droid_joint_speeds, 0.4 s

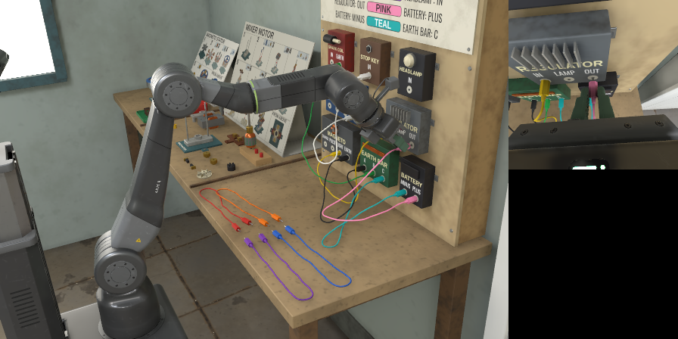R joints 10 31 55 10 50 -15, 741 -157 1039, 70 1 -71, 2 -100 0, 13. Torso joints 261. Base. Camera -46 -1096 1541, 36 83 -42, 91 -42 -6

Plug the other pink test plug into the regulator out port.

[-0.01, 0.06, -0.09, -0.01, 0.02, 0.01, 1.00, 0.000, 0.000, 0.000, 0.000]
